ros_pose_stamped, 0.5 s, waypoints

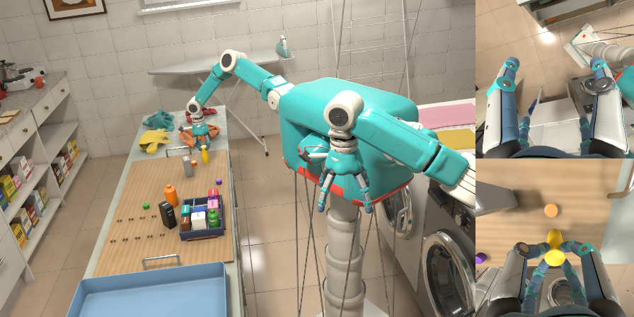R 165 -750 100, -1 1 -100, -98 -22 1, 26, tips 0 -19 123, 20 0 123, 0 20 124, -20 0 123. L 327 321 422, 0 0 -100, 0 -100 0, 126, tips 0 73 123, 73 0 123, 0 -73 123, -73 0 123. Base. Camera 935 913 996, -44 -76 -47, -83 55 -12
right_pose: {position: {x: 0.1650, y: -0.7503, z: 0.1000}, orientation: {x: -0.782, y: 0.624, z: 0.006, w: 0.000}}
right_gripper: {position: 0.0262}
right_thumb: {thumb_x: 0.0000, thumb_y: -0.0192, thumb_z: 0.1230}
right_index: {index_x: 0.0199, index_y: 0.0000, index_z: 0.1231}
right_middle: {middle_x: 0.0000, middle_y: 0.0204, middle_z: 0.1235}
right_ring: {ring_x: -0.0200, ring_y: 0.0000, ring_z: 0.1227}
left_pose: {position: {x: 0.3271, y: 0.3209, z: 0.4224}, orientation: {x: 1.000, y: 0.000, z: -0.001, w: 0.000}}
left_gripper: {position: 0.1261}
left_thumb: {thumb_x: 0.0000, thumb_y: 0.0727, thumb_z: 0.1231}
left_index: {index_x: 0.0728, index_y: 0.0000, index_z: 0.1231}
left_middle: {middle_x: 0.0000, middle_y: -0.0728, middle_z: 0.1231}
left_ring: {ring_x: -0.0728, ring_y: 0.0000, ring_z: 0.1231}
base: {forward: 0.0000, left: 0.0000, turn_left: 0.000}

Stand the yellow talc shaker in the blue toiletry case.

right_pose: {position: {x: 0.1931, y: -0.7154, z: 0.1722}, orientation: {x: -0.784, y: 0.620, z: 0.001, w: -0.001}}
right_gripper: {position: 0.0120}
right_thumb: {thumb_x: 0.0000, thumb_y: -0.0092, thumb_z: 0.1182}
right_index: {index_x: 0.0054, index_y: 0.0000, index_z: 0.1172}
right_middle: {middle_x: 0.0000, middle_y: 0.0048, middle_z: 0.1166}
right_ring: {ring_x: -0.0074, ring_y: 0.0000, ring_z: 0.1171}
left_pose: {position: {x: 0.3273, y: 0.3209, z: 0.4219}, orientation: {x: 1.000, y: 0.000, z: 0.000, w: 0.000}}
base: {forward: 0.0001, left: 0.0000, turn_left: 0.000}
